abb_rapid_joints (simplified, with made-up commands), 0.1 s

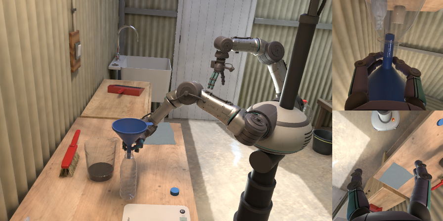R joints 151 2 62 76 -27 -91 -32, 275 9 348, 0 0 -100, 0 100 0, 83, tips 0 -50 96, 8 49 97, -8 49 97. L joints 115 11 -19 80 -75 -84 53, 295 471 202, -44 90 -1, -90 -44 0, 12, tips 0 12 96, 8 -12 96, -8 -12 96. Torso joints 328. Camera -319 999 676, 61 -69 -38, -73 -68 8
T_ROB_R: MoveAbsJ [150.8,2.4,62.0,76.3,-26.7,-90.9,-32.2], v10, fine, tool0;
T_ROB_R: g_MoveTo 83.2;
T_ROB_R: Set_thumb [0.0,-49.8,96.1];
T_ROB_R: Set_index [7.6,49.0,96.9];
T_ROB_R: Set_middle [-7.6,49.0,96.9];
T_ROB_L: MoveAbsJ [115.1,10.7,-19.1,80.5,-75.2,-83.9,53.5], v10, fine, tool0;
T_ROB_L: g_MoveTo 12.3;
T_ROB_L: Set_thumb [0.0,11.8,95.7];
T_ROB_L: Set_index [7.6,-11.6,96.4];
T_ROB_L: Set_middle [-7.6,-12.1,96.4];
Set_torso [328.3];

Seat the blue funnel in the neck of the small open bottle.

T_ROB_L: g_MoveTo 0.3;
T_ROB_L: Set_thumb [0.0,7.8,94.2];
T_ROB_L: Set_index [7.6,-8.6,95.4];
T_ROB_L: Set_middle [-7.6,-9.1,95.3];
